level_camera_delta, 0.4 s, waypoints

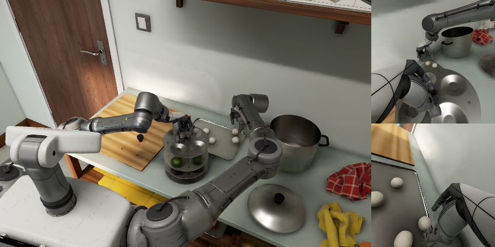R 238 892 1044, 0 100 0, -35 0 94, 30, tips 13 19 134, 17 83 136, 6 47 80, -11 43 71. L -3 782 834, 25 93 -25, -71 0 -70, 4, tips 17 -36 122, 19 -65 123, 7 -49 68, -11 -46 61. Base. Camera 1768, 0 64 77, 100 1 0

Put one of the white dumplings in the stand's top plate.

R500500500t500500500i500500500m500500500r500500500 L499512500500500500496t499488495i502511495m500500500r500500500
